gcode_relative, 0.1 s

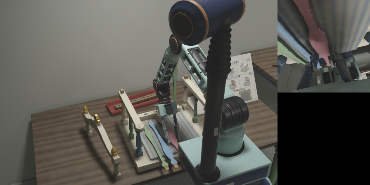R 377 59 45, -58 1 -82, -1 -100 0, 41. Base. Camera -757 575 1169, 79 -24 -56, -32 -95 -5

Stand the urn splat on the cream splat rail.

G91 G1 X-0.1 Y0.3 Z0.0 A0.0 B0.1 C0.0 S31.3
